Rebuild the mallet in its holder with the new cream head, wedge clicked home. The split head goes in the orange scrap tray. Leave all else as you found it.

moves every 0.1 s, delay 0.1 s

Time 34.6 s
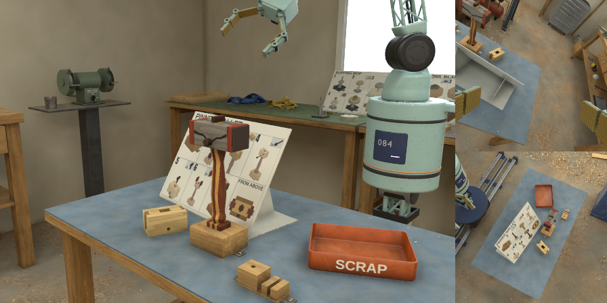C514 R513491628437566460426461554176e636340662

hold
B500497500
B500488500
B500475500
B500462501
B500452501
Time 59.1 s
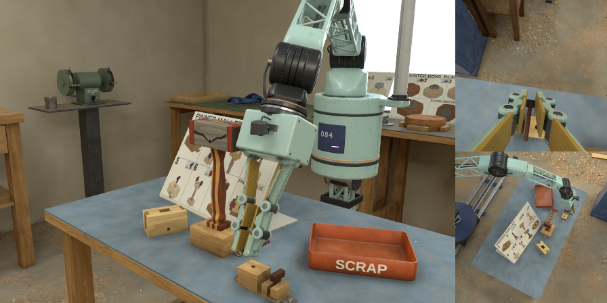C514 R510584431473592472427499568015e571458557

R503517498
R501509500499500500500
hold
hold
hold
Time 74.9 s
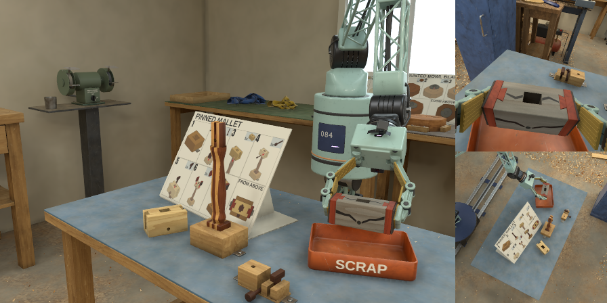C514 R573583469460557428412500548136e610421562

R501528502
R501532502
R501531501
R500527501
R500519501
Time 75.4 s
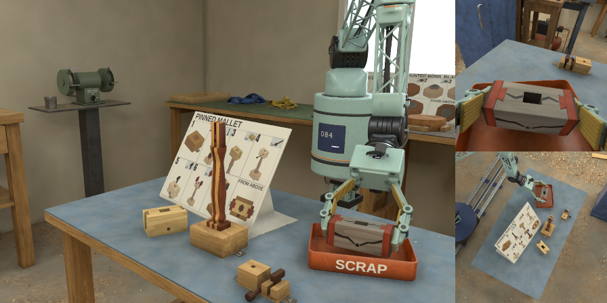C514 R573598470460557428413500549136e610433556

R500512501
R500507501
R500503500
hold
hold
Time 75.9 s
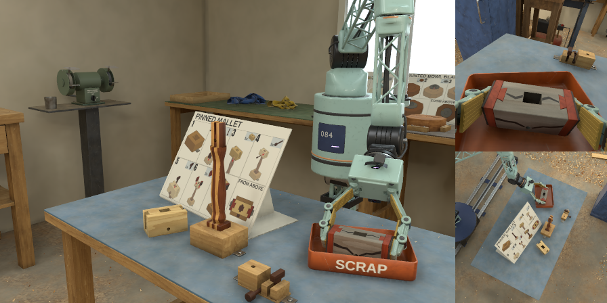C514 R573603470460557428413500548136e609439554

hold
hold
hold
hold
R500500500500500500512
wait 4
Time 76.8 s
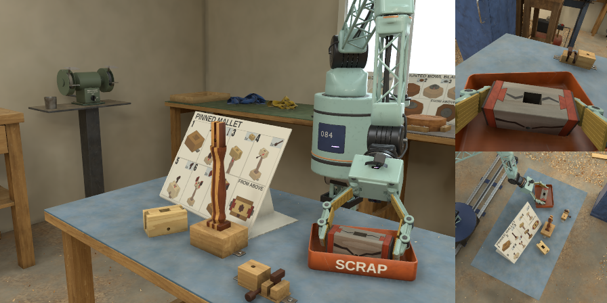C514 R573603470460557428412500548149e609439554

hold
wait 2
R500490501
R500479500
R500469500
R500467500
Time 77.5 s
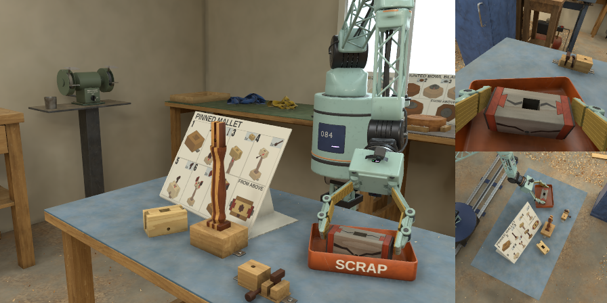C514 R573598470460557428412500548149e610436555

R499460502500501500500
R498454505499501501492
R496448512499502501500
R493443518500503501484
R490442525501503501500
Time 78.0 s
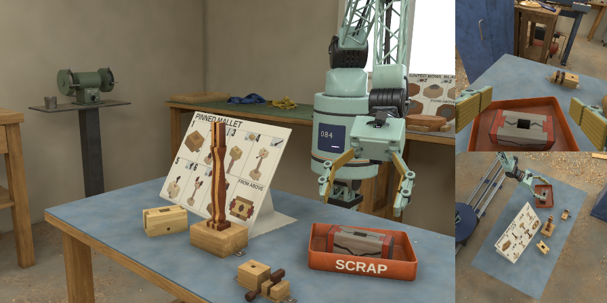C514 R572575474459556428413500550139e611417565

R487445530501504501492
R485449534502504501500
R484450537502505501492
R480453540503506501500
R478456542504507501492
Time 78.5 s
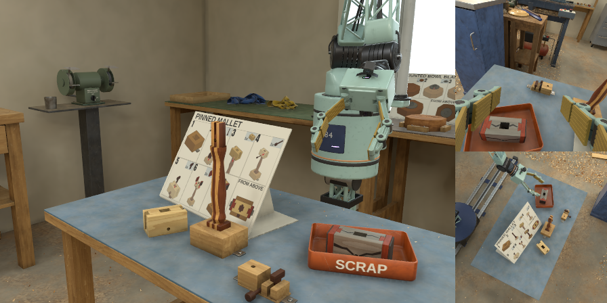C514 R565547490454556431416498554117e610390584

R475459543504508501500
R472462545504509500491
R467467545505510500500
R462472545505511499489
R456480542505512498500
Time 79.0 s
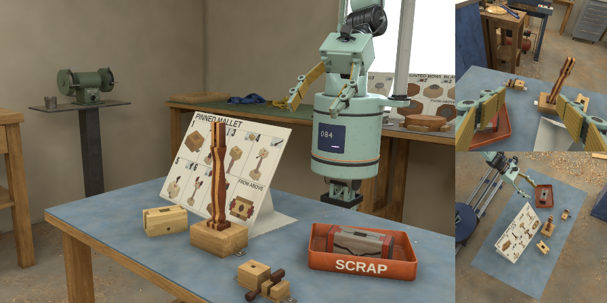C514 R551528513447561441424495564097e607370607

R449489538506512497488
R443501530506513497500
R441510523506514496500
R441521513505513495500
R441528506504512495500
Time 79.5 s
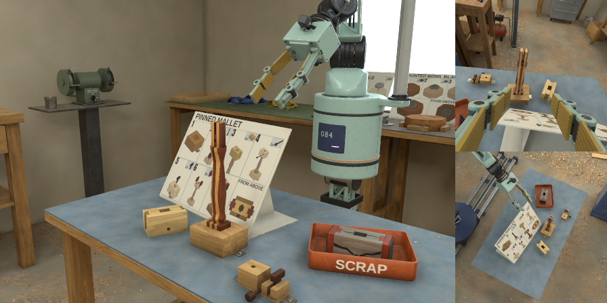C514 R525526529441569458437494578080e596364619

R443534499503510496500
R447538494503509496500
R450540491502508496500
R451542487501507496500
R453544485500505496500
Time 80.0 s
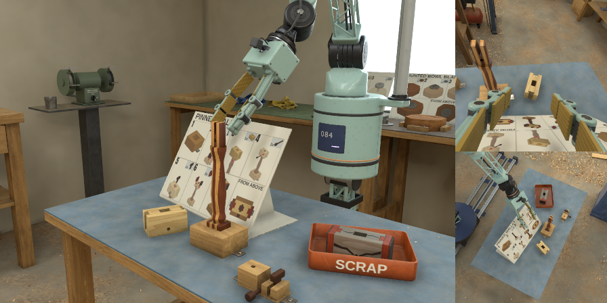C514 R498544527443577471450495586080e577377608

R455545484499504497500
R457546483499504498500
R458546481498504499500
R460546481498503499500
R464545482498502499500
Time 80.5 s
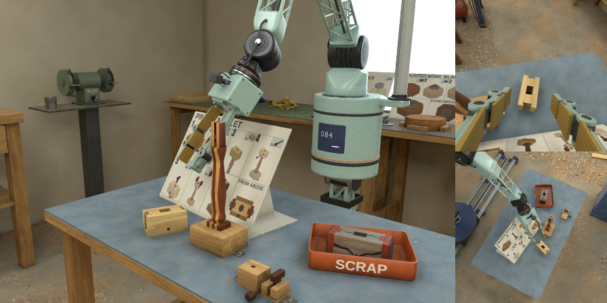C514 R475568519445580476457498590080e558399596

R471539485498501500500
R478532489498501500500
R486523493
R492516495
R496508497
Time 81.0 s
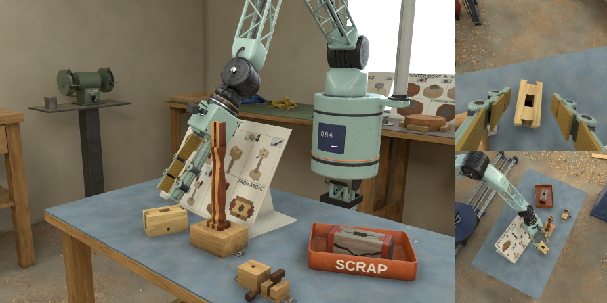C514 R464584514447581477460499592080e547417588

hold
hold
hold
R498508499
R497517499
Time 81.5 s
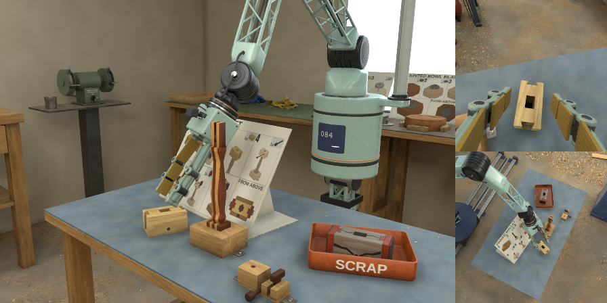C514 R463586513446581476459500591080e546419587

R495527498
R494529497
R495528498
R495523498
R497516499
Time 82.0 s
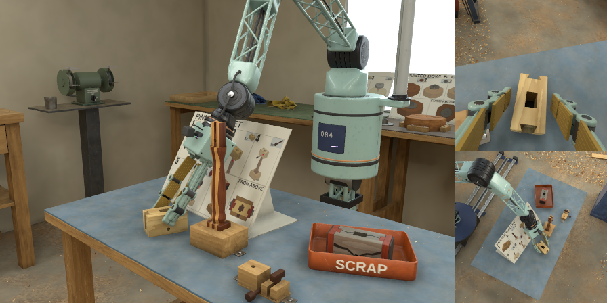C514 R461599512446581477460500591080e542429584

R498510498
R499506499
R499503499
R499502500
hold
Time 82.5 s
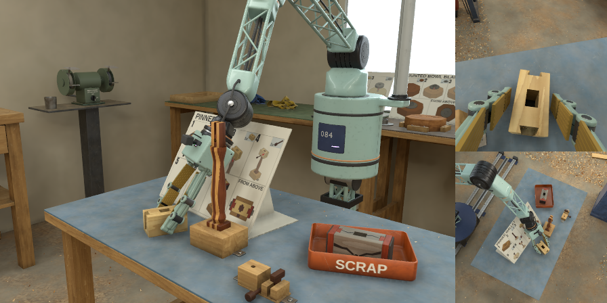C514 R460603512446581476459500591080e541434582

hold
R500500500500500499465
hold
R500500500500500500500
hold
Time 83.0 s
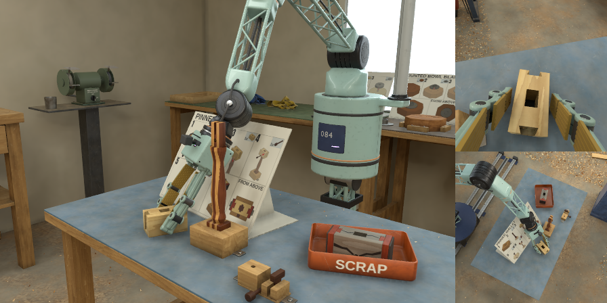C514 R460603512447581476460500591071e540434582

hold
hold
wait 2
R500489500
R500477500
R502460499
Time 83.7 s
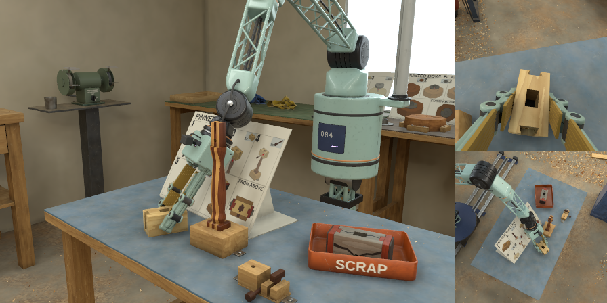C514 R459603512446581476459500591055e541434583

R505449499
R507439498
R507434497
R507436497501504500500
R507438497501508500500
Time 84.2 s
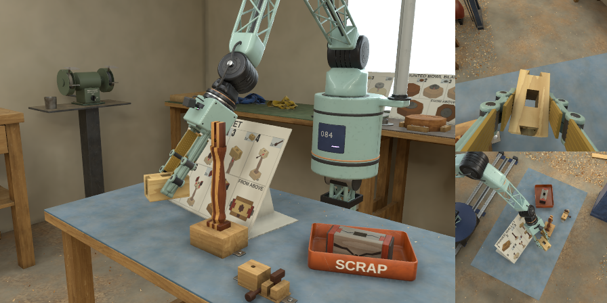C514 R462576510446581475459500591055e548414590

R508438496501514500500
R508439495501520500500
R509440495501528500500
R511443495501533501500
R512448495502537501500
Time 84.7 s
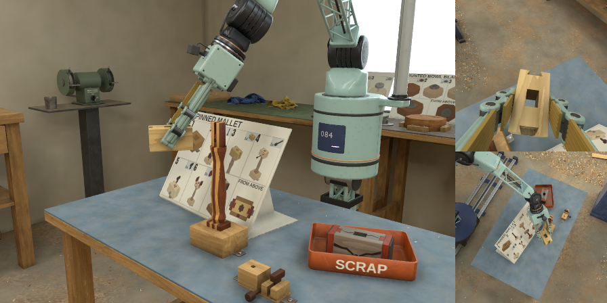C514 R465544509443581491486501599055e560400594

R513451494502538502500
R515459493502535502500
R518468492502532502500
R522483491501527502500
R524501489502522502500
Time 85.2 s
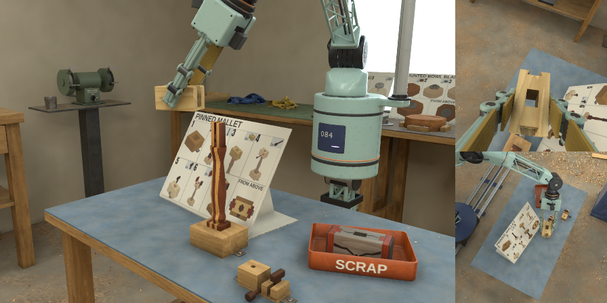C514 R473521506449582526546500589055e565410583

R521509490502517502500
R515507493502512501500
R509501497501506500500
R504500499500502500500
hold
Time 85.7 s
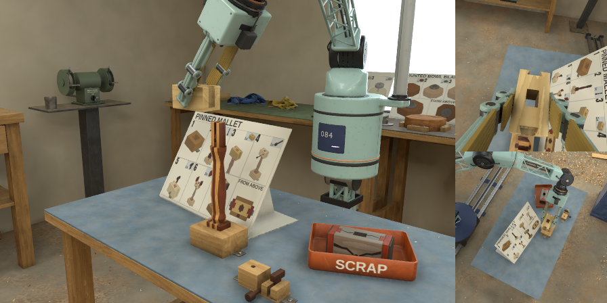C514 R482522502457581540568500574055e566425572

hold
R501499498
R507499492
R515500485
R523502479
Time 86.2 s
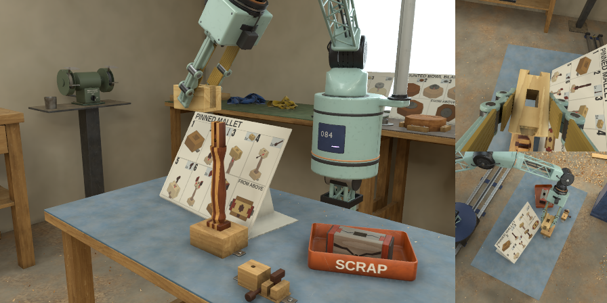C514 R483522500457581540568500573055e567426572

R526504476
R523506479500500500500
R517507484
R509509492
R504509496
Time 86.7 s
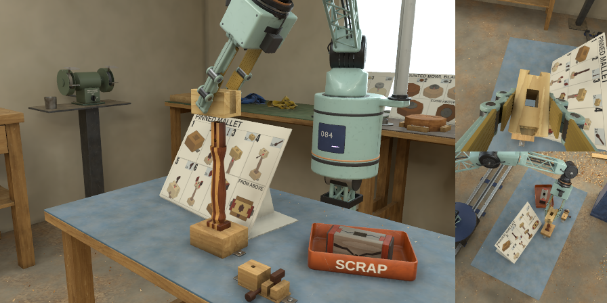C514 R494524490457581540568500573055e572435565

R501508500
R500508500
R500506500
R500504500
hold
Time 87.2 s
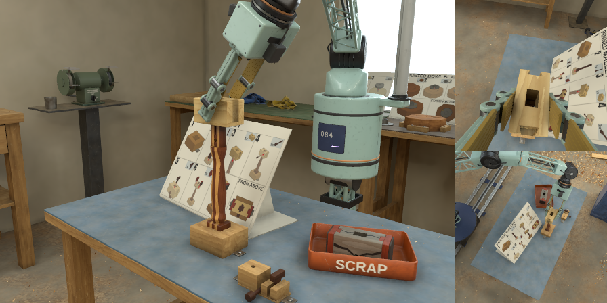C514 R495529489457581540568500573055e573437564

hold
hold
R500508500
R500516500
R500523500
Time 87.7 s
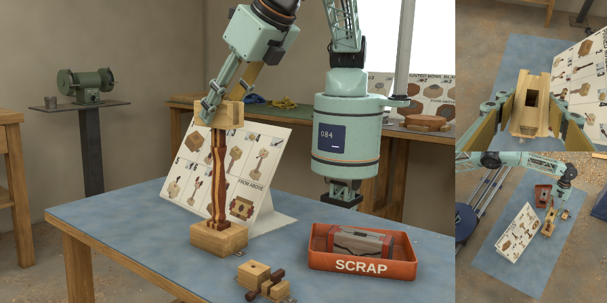C514 R495531489457581539568500573055e573437564

R501522500
R500518500
R500513500
R500507500
R500504500
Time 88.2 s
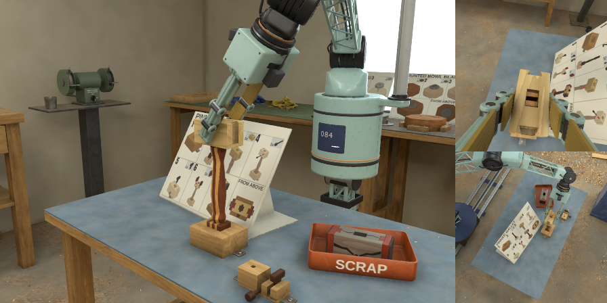C514 R495541489457581540568500573055e572442562

hold
hold
hold
R500500500500500500520
hold
hold
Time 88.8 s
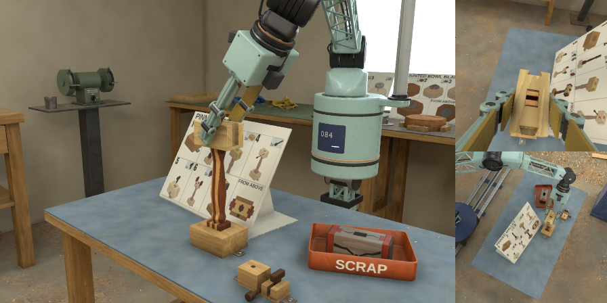C514 R495541489457581540568500573055e572442562

hold
hold
hold
R502491498
R504480497
R505469495
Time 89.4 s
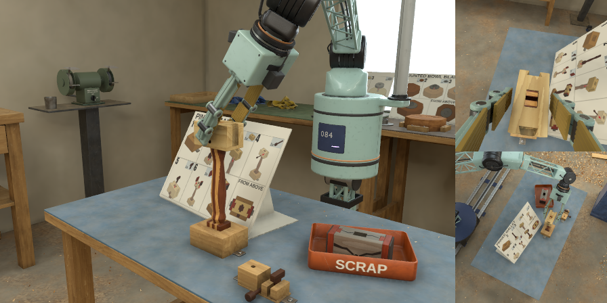C514 R495541489457581540568500573076e572442562

R506466494500500500493
R508463490500497499500
R511462485501493499475
R515469473501488499500
R519483460501483498480
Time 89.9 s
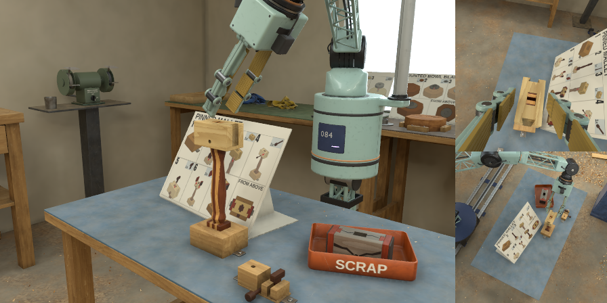C514 R499523485456582537564500577057e575437563

R521506453501476497500
R520526452500470497488
R517541457499466496500
R514547462498464496500
R511550468498463495500
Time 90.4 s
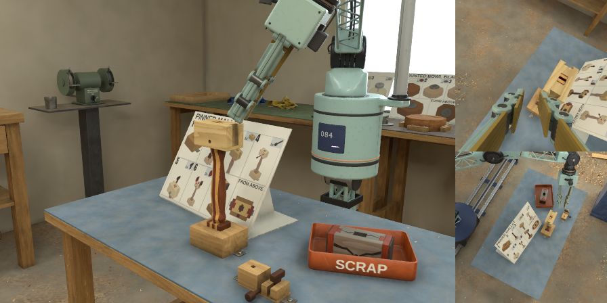C514 R508527463450584519526494596030e584439559

R511553471497462494500
R509556473497463493500
R508558475497464493500
R507562475497467493500
R505563477497470493500
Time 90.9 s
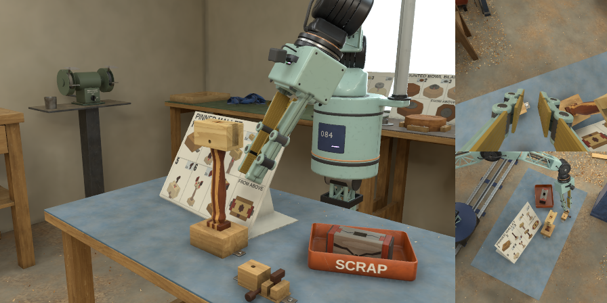C514 R513555448455589489465493593030e583434561

R503562478497475494500
R502560480497480495500
R500551483497486496500
R498541487497490497500
R497529491498493498500
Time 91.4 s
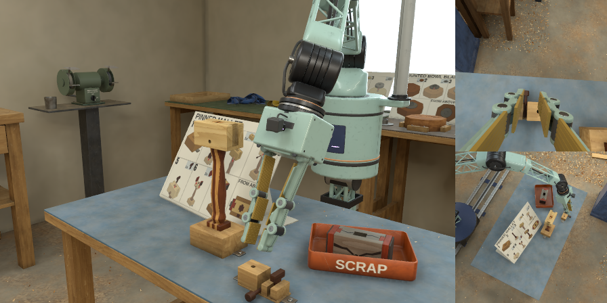C514 R515584437469591474432498573030e575451558

R498519495498495499500
R498509497
hold
hold
hold
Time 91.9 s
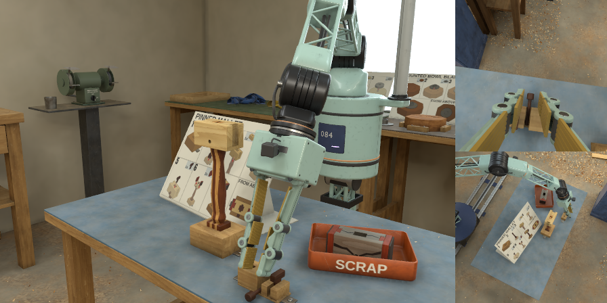C514 R514593434472591470427500568030e573458556

R498508498
R496517495
R494524493
R493523493
R494518494
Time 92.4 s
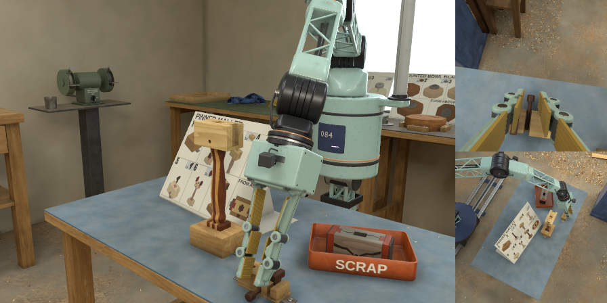C514 R512598433473592471427500568030e571465555

R496513496
R498507497
R499504499
hold
hold
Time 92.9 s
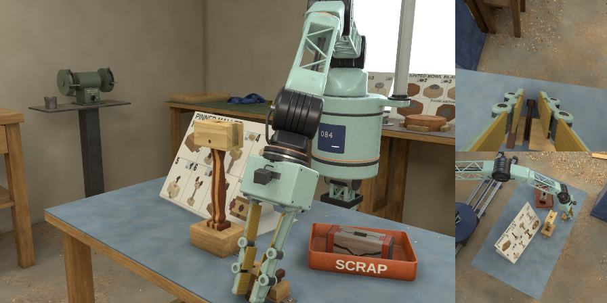C514 R511605431473592470427500568030e570472554

hold
R500500500500500500481
hold
hold
hold
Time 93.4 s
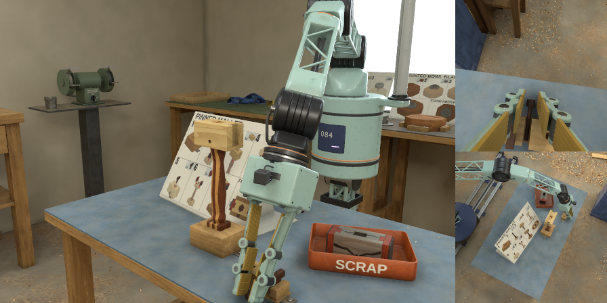C514 R511604431473591470427500568019e570472554

hold
hold
R500490500
R500480500
R500468500
R498464501
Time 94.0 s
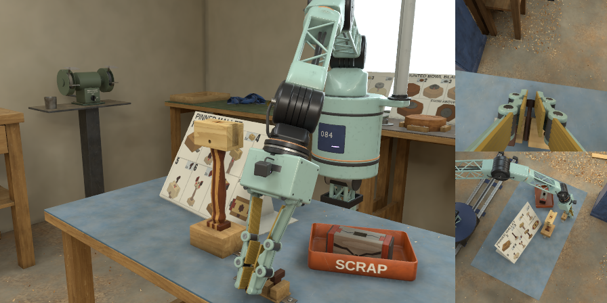C514 R511599431472591469426500568016e571469555

R492456507
R485449513
R478446521
R473448526
R469450529
